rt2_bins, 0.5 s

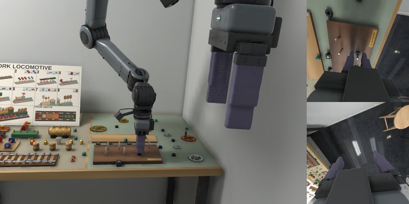R 303 -437 414, 0 0 -100, 0 -100 0, 94. L 196 195 44, 0 0 -100, 10 -100 0, 24. Base. Camera 192 -791 514, 4 96 -28, 100 -2 7

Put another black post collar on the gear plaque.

0 128 128 128 128 128 128 0 162 137 153 128 128 128 189 128 128 128
